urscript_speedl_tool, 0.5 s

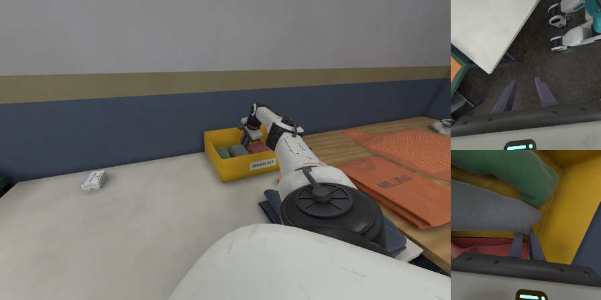R 93 433 828, -22 90 39, -43 -44 79, 15. L -398 239 -258, -10 98 15, 91 15 -40, 51. Base. Head -66 29. Camera 461, 0 48 88, 100 0 0

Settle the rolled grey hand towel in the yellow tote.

speedl(in_tool([0.000, 0.002, 0.002, 0.00, 0.00, 0.00]), a=5) # right
rq_move(238) # right
speedl(in_tool([0.000, 0.000, 0.000, 0.00, 0.00, 0.00]), a=5) # left
rq_move(154) # left
set_base([0.000, 0.000, 0.000])
set_head([0.00, 0.00])
